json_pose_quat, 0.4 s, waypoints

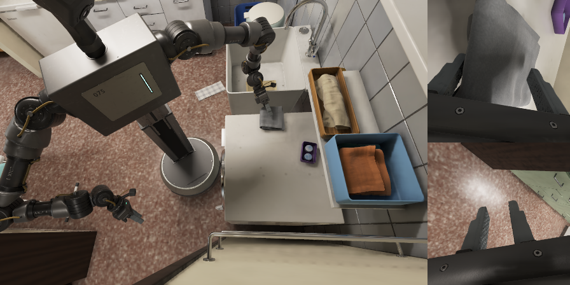R 418 -271 120, 54 16 -83, 80 24 56, 28. L 253 591 16, 80 -2 -60, 56 -34 76, 83. Base. Camera 683 99 1042, -40 11 -91, 51 85 -12
{"right": {"position": [0.418, -0.271, 0.120], "rotation": [0.174, 0.572, 0.767, 0.234], "gripper": 0.028}, "left": {"position": [0.253, 0.591, 0.016], "rotation": [0.265, 0.736, 0.508, 0.362], "gripper": 0.083}, "base": [0.000, 0.000, 0.000]}

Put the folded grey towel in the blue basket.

{"right": {"position": [0.417, -0.271, 0.120]}, "left": {"position": [0.244, 0.597, 0.021], "rotation": [0.264, 0.736, 0.508, 0.361], "gripper": 0.075}}
